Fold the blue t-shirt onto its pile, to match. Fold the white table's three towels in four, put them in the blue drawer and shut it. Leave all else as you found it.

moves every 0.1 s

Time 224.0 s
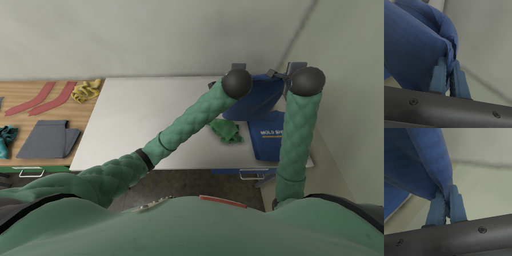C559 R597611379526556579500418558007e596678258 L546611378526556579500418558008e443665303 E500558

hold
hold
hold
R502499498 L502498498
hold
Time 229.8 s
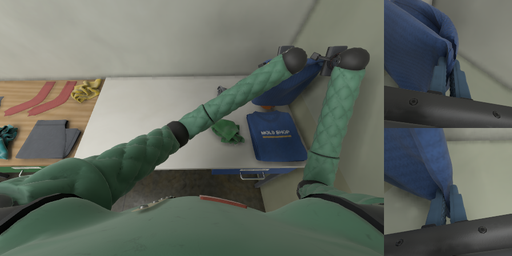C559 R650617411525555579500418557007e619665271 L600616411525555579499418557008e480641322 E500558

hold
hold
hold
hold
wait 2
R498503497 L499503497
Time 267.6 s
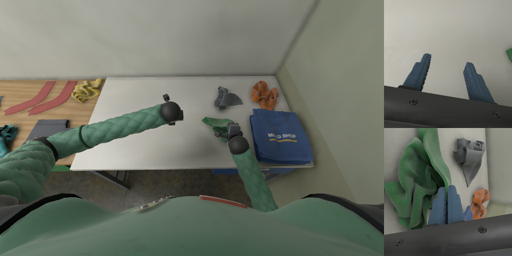C558 R551684364502558581501419558003e593678203 L472675370489587548599505513052e360635301 E500558

R496480505e501504520 L492497504508485501500
R496479505499499500500e501504521 L493497505508484501500
R496480505498498500500e500504521 L494497505508484501500
R495480505e499504522 L495497504508484500500
R495480505498499500500 L497498503505486499500
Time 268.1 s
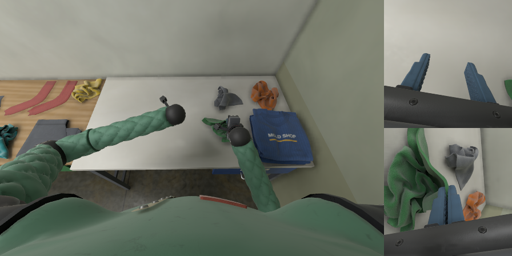C558 R548673367500560580500420560003e593680212 L468674373474580554591502542055e365641300 E500558

R495480504 L498499503502488496500
R496480504498500500500 L500499502498490492500
R495480504 L500500501494492488500
R495480505499500500500 L501500501492493486500
R495481504499500500500 L501501502492494486503
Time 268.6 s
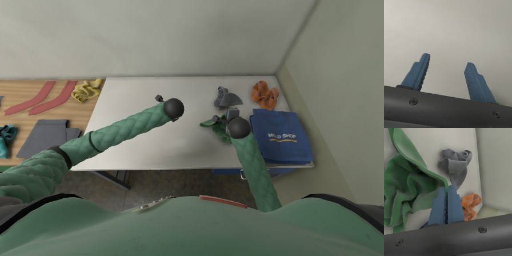C559 R545664369500562578500422562003e591681221 L468674374478587545581491558055e368645296 E500558

R495481504 L502500502492494486500e500504494
R495481504499500500500 L503500501492494486500
R495480505e490503523 L503500502492494486500
R494481504498500500500 L503500502492494487500
R494481504 L503500501492494486500
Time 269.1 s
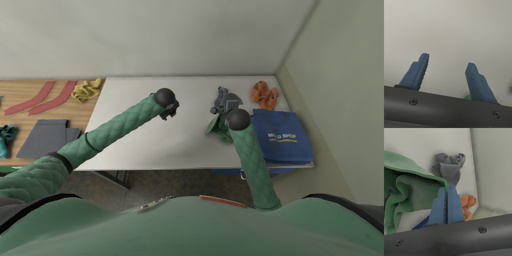C559 R542654372500564577500423564003e588683231 L469675376497595530571481568058e368648291 E500558

R494481504 L503499501492494486500
R494481504499500500500 L503499501492494486500
R494482504 L503499502492494486503
R494481504498500501500 L504499502492493486500
R494481503 L504499502492493486500e504506493
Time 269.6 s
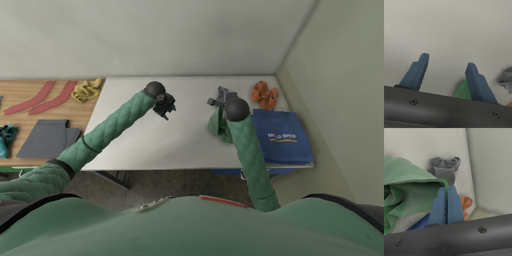C559 R539645375500566575500425566003e584683242 L470676377519597516556475579061e369652285 E500558

R494481504499499500500 L504499503492494486500
R494481504e489499525 L504499503492494486500
R494482504499500500500 L504498502493494486500
R494482503 L503498502493494486500
R493482503499500500500 L503498502492494486500
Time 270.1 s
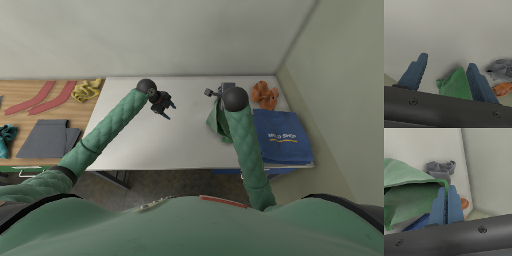C559 R535635377499567575500425567003e578683253 L472675378543590507540475588061e371656280 E500558

R493482503498500500500 L504498503492494486503
R493482504 L505498503492493486500
R493482504499500500500 L504498504492493486500
R493482503499500500500 L504497503492494486500
R493482503 L504497503492494486500
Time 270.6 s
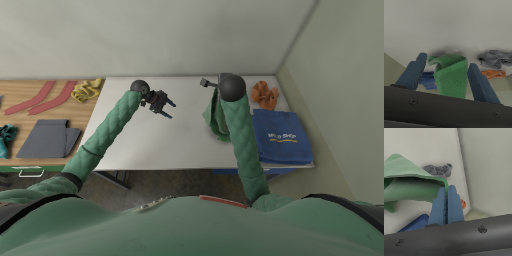C559 R531627379499568573500427568003e573681264 L473675381564577500523480595064e376661274 E500558

R492482503498500500500e485495524 L503497504492494486500
R492482503e484494524 L503498504492494486500
R492483503e486494523 L503497504492494486500
R493483503499500500500 L503498504492493487500
R493482503 L504497504492493486500
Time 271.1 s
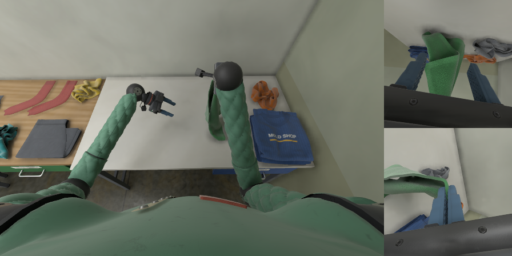C559 R526618382500570572500428570003e567678275 L474674383582558498508491599064e383666269 E500558

R493483503499500500500 L504497504492494487500
R494487502499500500500 L502498503494495489500
R495490501 L502498502496496492500
R498494499 L502498500498498496500
hold
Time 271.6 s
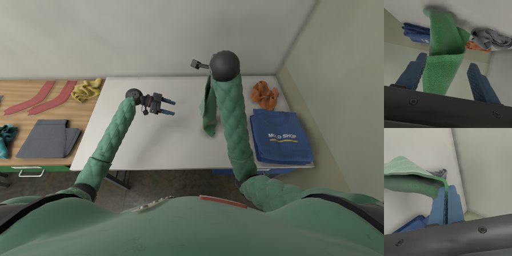C559 R523612383500570571500429570003e563676283 L475674385590543500500500600064e388670266 E500558

L501498499
R501499499 L501498499500500500500
hold
hold
hold
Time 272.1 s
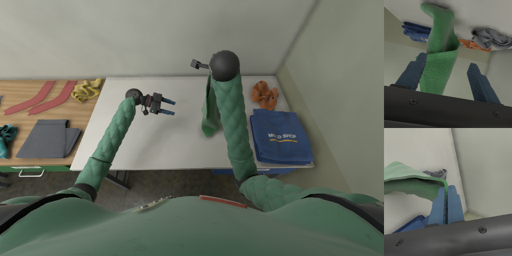C559 R523612383500570571500429570003e563676283 L475674385591542500499500600064e388670266 E500558

hold
hold
hold
hold
hold
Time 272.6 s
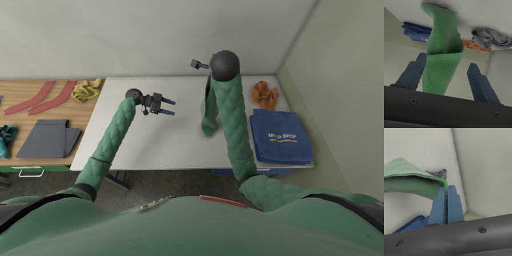C559 R523612383500570571500429570003e563676283 L475674385591542500499500600064e388670266 E500558

hold
hold
hold
hold
hold
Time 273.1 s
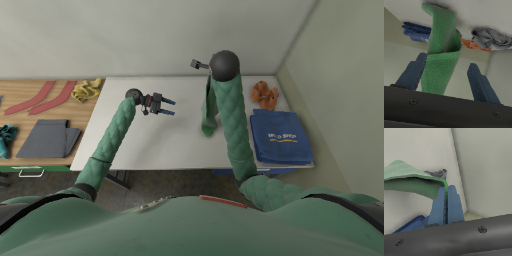C559 R523612383500570571500429570003e563676283 L475674385591542500499500600064e388670266 E500558

hold
hold
hold
hold
hold
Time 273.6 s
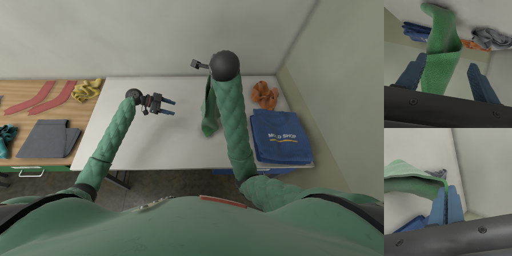C559 R523612383500570571500429570003e563676283 L475674385591542500499500600064e388670266 E500558

hold
hold
hold
hold
hold
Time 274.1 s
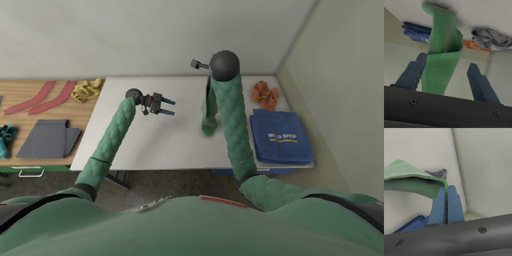C559 R523612383500570571500429570003e563676283 L475674385591542500499500600064e388670266 E500558

hold
hold
hold
hold
hold
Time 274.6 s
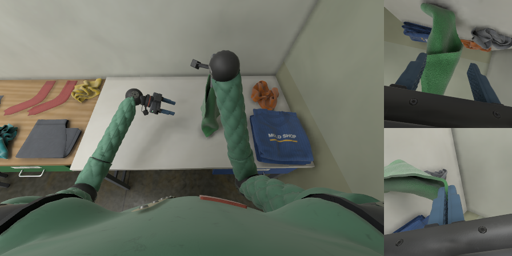C559 R523612383500570571500429570003e563676283 L475674385591542500499500600064e388670266 E500558

hold
hold
hold
hold
hold
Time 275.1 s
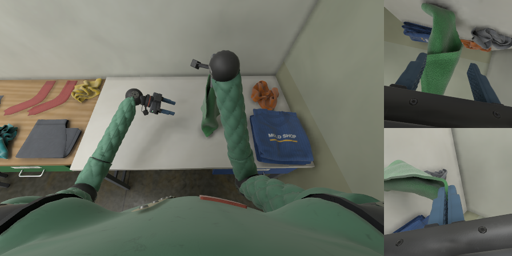C559 R523612383500570571500429570003e563676283 L475674385591542500499500600064e388670266 E500558

hold
hold
hold
hold
hold
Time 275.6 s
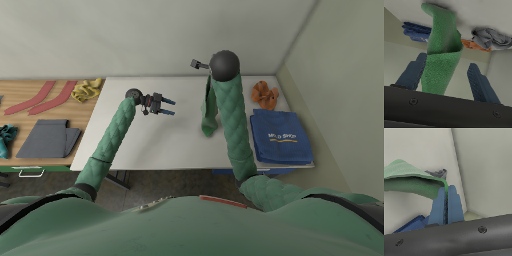C559 R523612383500570571500429570003e563676283 L475674385591542500499500600064e388670266 E500558

hold
hold
hold
hold
hold
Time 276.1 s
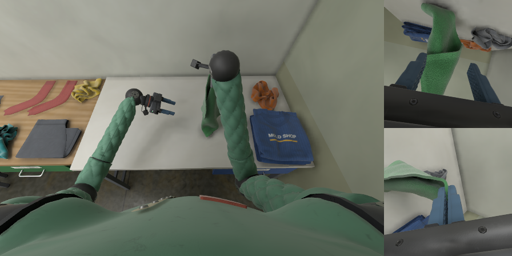C559 R523612383500570571500429570003e563676283 L475674385591542500499500600064e388670266 E500558

hold
L501499496503501502500
L501499493506503505500
L500498490509504508500
L500498488511505510500
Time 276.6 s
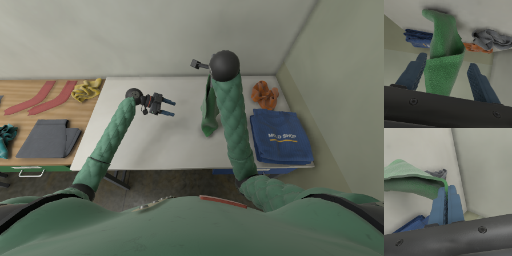C559 R523612383500570571500429570003e563676283 L475674383588548501503493600064e386669265 E500558

L501499487512505511500
L502498487513506511500
L502498488513506511500
L503498488513506511497
L503499489513505511497
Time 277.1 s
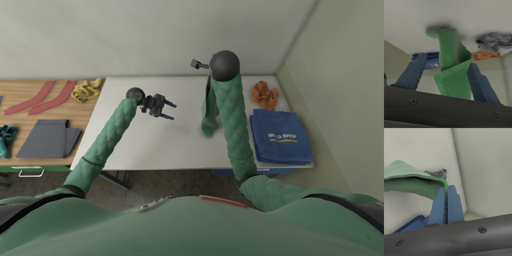C559 R523612383500570571500429570003e563676283 L476674377577564505517472595064e379666264 E500558

L504498489513505511500
L504498489513506511500
L504498489513506512500
L505498489513506512500
L506498490513505511500
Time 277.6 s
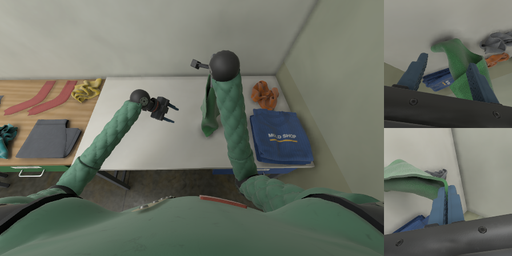C559 R523612383500570571500429570003e563676283 L477673372563576515534456583061e373663264 E500558

L505498491512505511497
L506498491512506511500
L506497491513506511500
L507498491513506511500
L507498491513505511500
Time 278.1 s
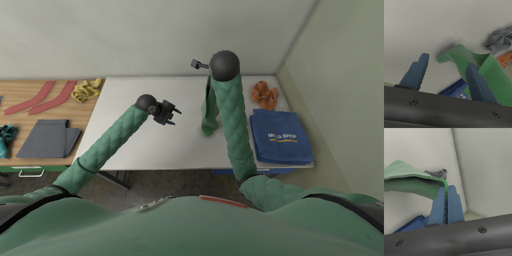C559 R523612383500570571500429570003e563676283 L480673368549583528551447568058e370661264 E500558

L507498492513505511500
L507498492513506511500
L507498493512506511500
L508498493512505511497
L508498493513505511500
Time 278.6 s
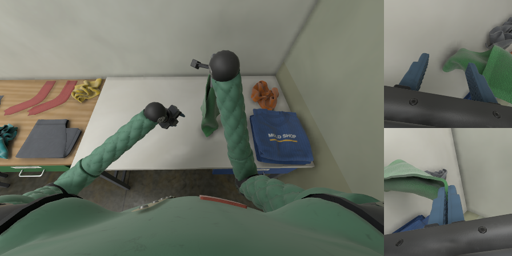C559 R523612383500570571500429570003e563676283 L483673364535583543568446549058e370661265 E500558

L508497493513506511500
L509498493513506511500
L510498494513505511500
L511497494513505511497
L512497494513506511500
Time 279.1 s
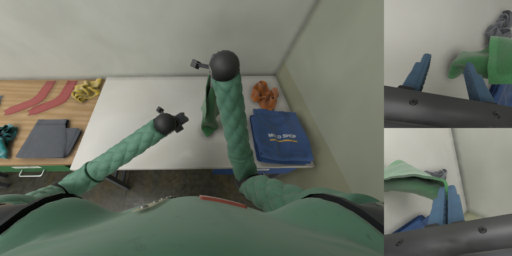C559 R523612383500570571500429570003e563676283 L488672362524577559583452530052e372662265 E500558

L514497495513506511500e505501508
L515497495513505511500e507502509
L516497495513505511497
L517497494512506511500
L519497494513506511500
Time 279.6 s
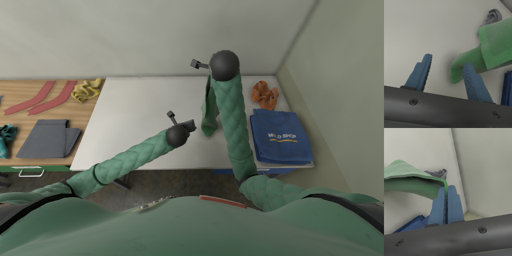C559 R523612383500570571500429570003e563676283 L495671359516566573593465511049e375663268 E500558

L519497495513505511500
L520497495513505511497
L521496495513506511500e512502511
L521496495513506511500e511501512
L521496496513505511500e512502511
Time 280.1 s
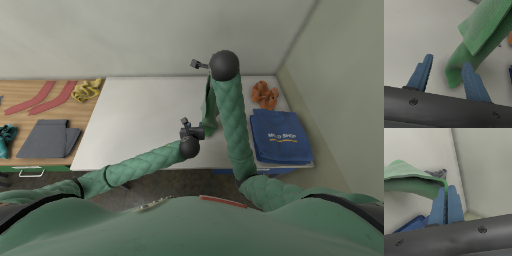C559 R522612383500570571500429570003e562676283 L505670357512550586599484495046e381665271 E500558

L522497496513505511500
L519496496510505509500
L513498496507504506497
L507498497504502503497
L503498498502500501497
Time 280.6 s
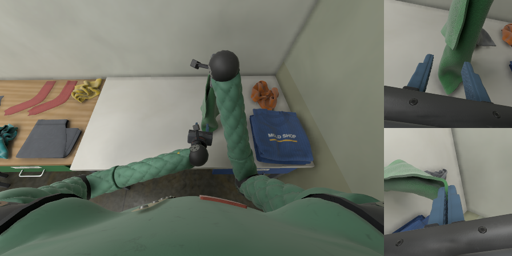C559 R522612383500570571500429570003e562676283 L513669356513538592599500487043e386667274 E500558

L501498499500500500500
hold
hold
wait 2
L502499503500500500497
L504499508500500500491
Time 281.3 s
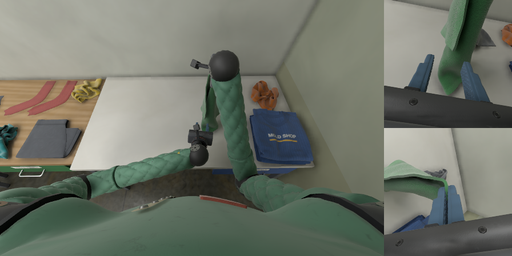C559 R522612383500570571500429570003e562676283 L513669357513538592599500486043e386667274 E500558

L506500514e507498513
L507500518501500501496e508498516
L506500520e508497516
L505501519500500500500e507497513
L504502520e506497513
